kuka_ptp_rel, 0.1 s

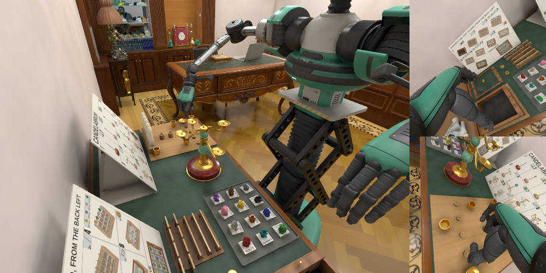R joints 85 83 -112 99 120 -35 -58, 414 -358 112, -2 1 -100, 64 77 0, 33, tips 15 14 109, 15 80 110, 6 44 74, -10 41 66, -22 39 60. L joints 121 107 -109 123 76 -66 18, 395 430 315, 0 1 -100, -100 0 0, 96, tips 15 12 123, 21 -106 124, 4 -106 125, -13 -107 122, -28 -104 102. Torso joints 343. Base. Camera 734 544 579, -34 -77 -53, -91 41 0

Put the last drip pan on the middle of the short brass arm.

R: PTP_REL {A1 -0.89, A2 -1.13, A3 -0.59, A4 -4.87, A5 5.42, A6 -1.27, A7 -6.42}
R: GRIP(33.8)
